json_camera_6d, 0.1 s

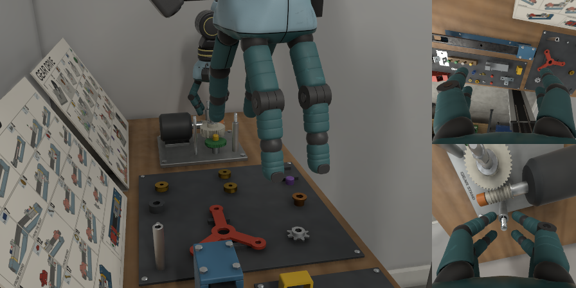R -20 -97 1133, -2 92 40, -100 -5 8, 24, tips 18 -19 131, 19 21 132, -19 21 131, -19 -20 131. L 38 -13 362, 2 92 39, -31 -37 88, 112, tips 19 66 131, 19 -66 131, -19 -66 131, -19 66 131. Base. Camera 1286, -2 -92 -39
{"right": {"position": [-0.020, -0.097, 1.133], "rotation": [-0.093, 0.393, -0.915, -0.996, -0.052, 0.078], "gripper": 0.024, "thumb": [0.018, -0.019, 0.131], "index": [0.019, 0.021, 0.132], "middle": [-0.019, 0.021, 0.131], "ring": [-0.019, -0.020, 0.131]}, "left": {"position": [0.038, -0.013, 0.362], "rotation": [-0.952, 0.136, -0.276, -0.307, -0.367, 0.878], "gripper": 0.112, "thumb": [0.019, 0.066, 0.131], "index": [0.019, -0.066, 0.131], "middle": [-0.019, -0.066, 0.131], "ring": [-0.019, 0.066, 0.131]}, "base": [0.000, 0.000, 0.000]}

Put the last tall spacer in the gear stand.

{"right": {"position": [-0.019, -0.113, 1.127], "rotation": [-0.075, 0.397, -0.915, -0.997, -0.051, 0.060], "gripper": 0.025, "thumb": [0.018, -0.019, 0.131], "index": [0.019, 0.021, 0.132], "middle": [-0.019, 0.020, 0.131], "ring": [-0.019, -0.020, 0.131]}, "left": {"position": [0.038, -0.013, 0.362], "rotation": [-0.952, 0.137, -0.275, -0.307, -0.367, 0.878], "gripper": 0.112, "thumb": [0.019, 0.066, 0.131], "index": [0.019, -0.066, 0.131], "middle": [-0.019, -0.066, 0.131], "ring": [-0.019, 0.066, 0.131]}, "base": [0.000, 0.000, 0.000]}
